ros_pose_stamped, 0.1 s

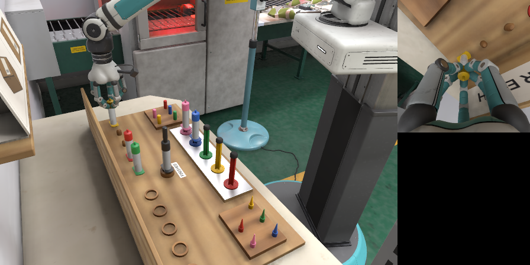R 780 -28 100, 0 0 -100, 92 39 0, 17, tips 0 -16 145, 15 -5 145, 10 13 145, -10 13 145, -16 -5 145. Base. Camera 554 879 588, -7 -82 -56, -100 8 1
pose: {position: {x: 0.7803, y: -0.0285, z: 0.0995}, orientation: {x: 0.551, y: 0.835, z: 0.000, w: 0.000}}
gripper: {position: 0.0168}
thumb: {thumb_x: 0.0000, thumb_y: -0.0164, thumb_z: 0.1453}
index: {index_x: 0.0154, index_y: -0.0048, index_z: 0.1448}
middle: {middle_x: 0.0096, middle_y: 0.0130, middle_z: 0.1449}
ring: {ring_x: -0.0097, ring_y: 0.0135, ring_z: 0.1446}
little: {little_x: -0.0161, little_y: -0.0046, little_z: 0.1451}
base: {forward: 0.0000, left: 0.0000, turn_left: 0.000}

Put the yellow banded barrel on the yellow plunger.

pose: {position: {x: 0.7805, y: -0.0287, z: 0.1244}, orientation: {x: 0.551, y: 0.835, z: 0.000, w: 0.001}}
gripper: {position: 0.0018}
thumb: {thumb_x: 0.0000, thumb_y: 0.0036, thumb_z: 0.1323}
index: {index_x: -0.0103, index_y: 0.0036, index_z: 0.1260}
middle: {middle_x: -0.0065, middle_y: -0.0088, middle_z: 0.1260}
ring: {ring_x: 0.0063, ring_y: -0.0085, ring_z: 0.1256}
little: {little_x: 0.0119, little_y: 0.0034, little_z: 0.1251}
base: {forward: 0.0000, left: 0.0001, turn_left: 0.000}
